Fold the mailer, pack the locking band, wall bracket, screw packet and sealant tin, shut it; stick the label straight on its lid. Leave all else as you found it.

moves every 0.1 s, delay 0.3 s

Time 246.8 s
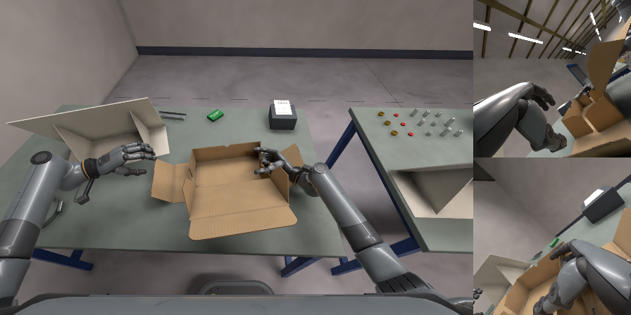C552 R520646359401510501502505600060t518494623i528597625m506544575r487540566e585617251 L422637345566566534441575470062t517492624i527414625m506414625r484414621e395605242 E500552

Ri500501500
hold
hold
Ri500499500m500500499
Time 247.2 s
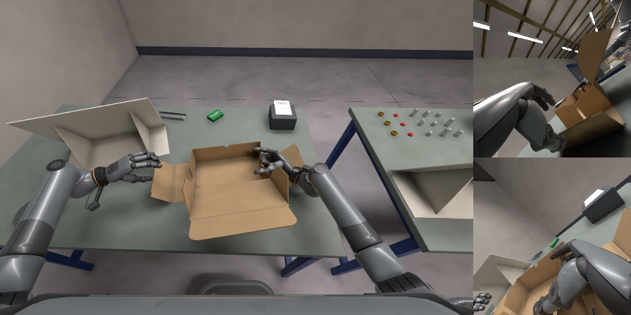C552 R520646359401510501502505600059t518495623i528598625m506544576r487540566e584617251 L423643345566567534441574470062t517492624i527414625m506414625r484414621e396606243 E500552

L501500502
hold
Ri500501500 L500500503
hold
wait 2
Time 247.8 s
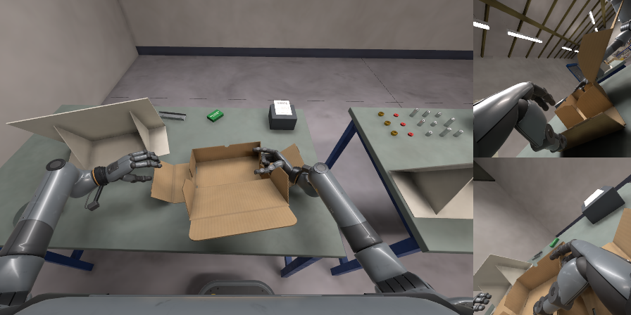C552 R520646359401510501502505600059t518495623i528597626m506544575r487540566e584617250 L423642345566567534440574469062t517492624i527414625m506414625r484414621e396606243 E500552

hold
hold
hold
Rm500501499
hold
hold
hold
Rm500500501
hold
Ri500501499m500499501
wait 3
Ri500501500
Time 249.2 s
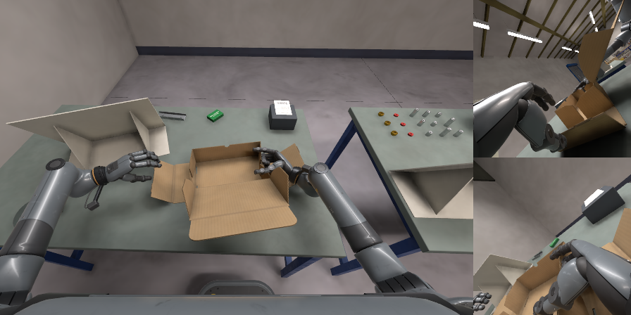C552 R520646359401510501502505600059t518495623i528597625m506544575r487540566e584617250 L422642345566567534440574469062t517492624i527414625m506414625r484414621e396606243 E500552

Ri500500501
Rt487499498i500499501
hold
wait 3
Ri500500499
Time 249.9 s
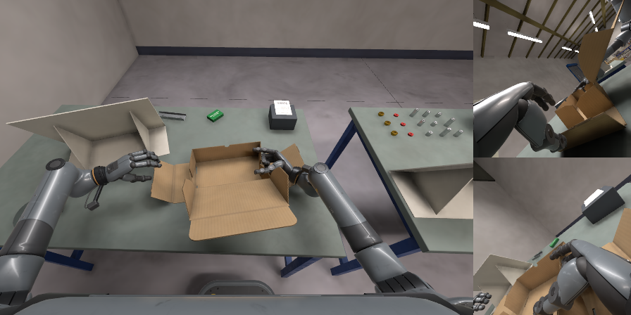C552 R520646359401510501502505600059t518495623i528596626m506543575r487540566e584617250 L422642345566567534440574469062t517492624i527414625m506414625r484414621e396606243 E500552

Ri500501499
R502513497
Ri500502500
Ri500501500m500501499
hold
Ri500499500
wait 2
Rm500500501
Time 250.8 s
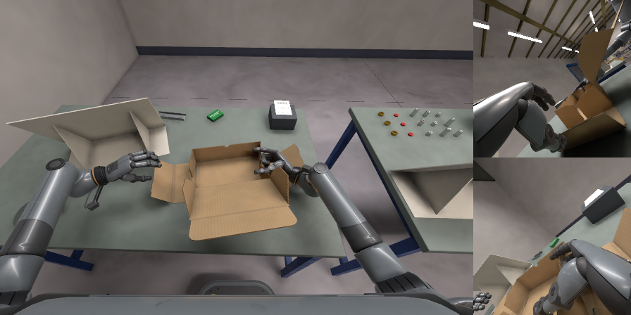C552 R520646359401510501502505600058t518495623i528595626m506544575r487540566e584617250 L422642345566567534440574469062t517492624i527414625m506414625r484414621e396606243 E500552

Rt488499498i500499500m500499501
hold
hold
Ri500499501
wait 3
Rt487499498
Ri500500499
Ri500501499
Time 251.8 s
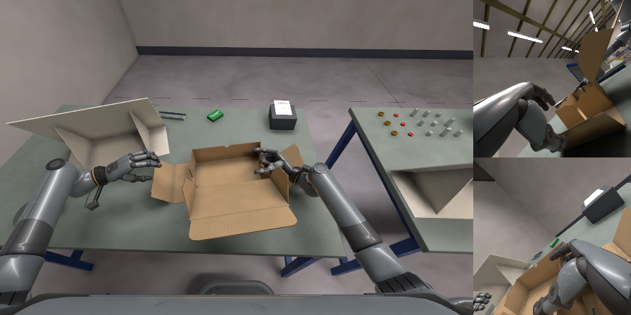C552 R520646359401510501502505600058t518495623i528595626m506543575r487540566e584617250 L422642345566567534440574469062t517492624i527414625m506414625r484414621e396606243 E500552

Ri500502499
Ri500503500
hold
Ri500501500m500501500
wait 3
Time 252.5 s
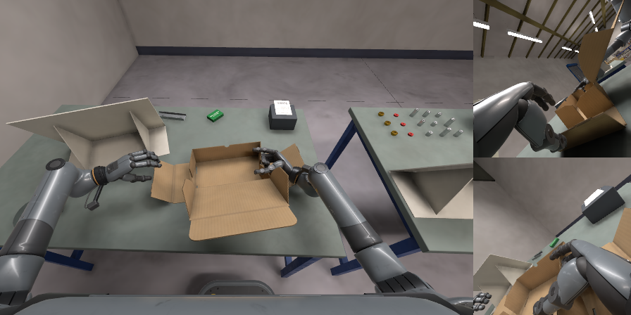C552 R520646359401510501502505600059t518495623i528597626m506544575r487540566e584617250 L422642345566567534440574469062t517492624i527414625m506414625r484414621e396606243 E500552

hold
hold
Ri500501500
Rm500499500
hold
hold
Rm500500499
hold
Rt486499498i500501499
hold
hold
Ri500502500
Ri500501500
hold
Ri500499500m500500501
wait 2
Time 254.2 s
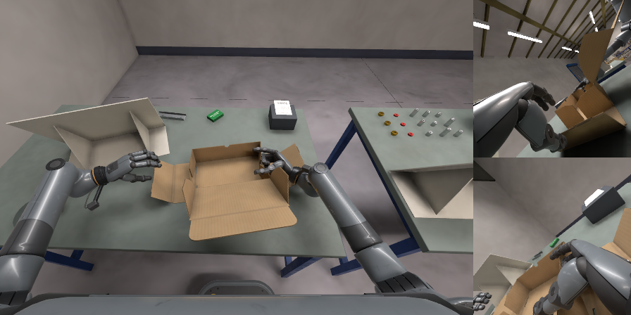C552 R520646359401510501502505600058t518495623i528595626m506544575r487540566e584617250 L422642345566567534440574469062t517492624i527414625m506414625r484414621e396606243 E500552

Ri500499500
hold
hold
Ri500499501
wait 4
Ri500500499
Ri500501499
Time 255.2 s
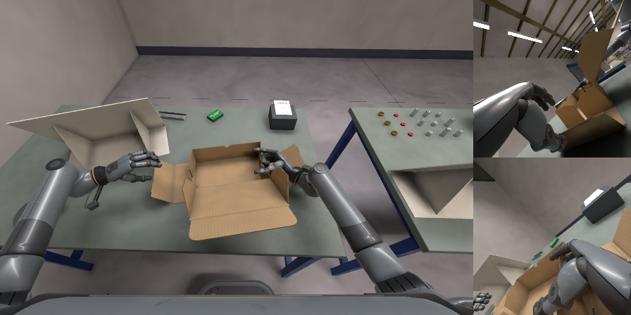C552 R520646359401510501502505600058t518495623i528595626m506544575r487540566e584617250 L422642345566567534440574469062t517492624i527414625m506414625r484414621e396606243 E500552

Ri500502499m500500499
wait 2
Ri500501500
hold
Ri500500501
hold
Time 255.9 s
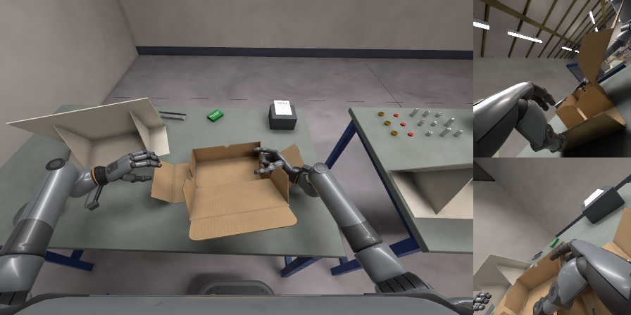C552 R520646359401510501502505600059t518495623i528595626m506544574r487540566e584617250 L422642345566567534440574469062t517492624i527414625m506414625r484414621e396606243 E500552

Ri500499500
Ri500499500m500500501
Ri500500499
Ri500502499
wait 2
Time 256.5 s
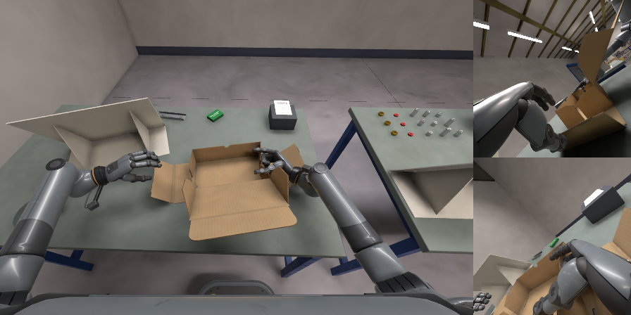C552 R520646359401510501502505600059t518495623i528595626m506544575r487540566e584617250 L422642345566567534440574469062t517492624i527414625m506414625r484414621e396606243 E500552

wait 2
Ri500500501
Rm500500499
Ri500499500
hold
